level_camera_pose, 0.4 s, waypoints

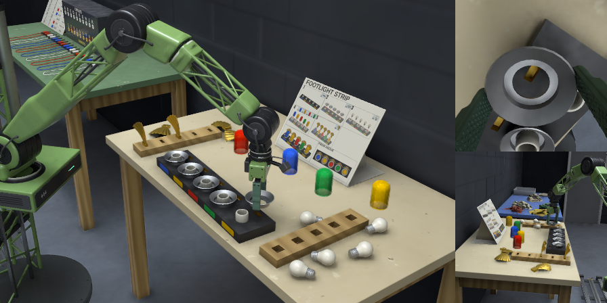R 98 872 1446, 0 100 0, -23 0 -97, 88. Base. Camera 959, 0 44 90, 100 0 0
R524718611500600500477500403088 B500500500

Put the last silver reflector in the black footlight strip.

R511718604500600500477500403084
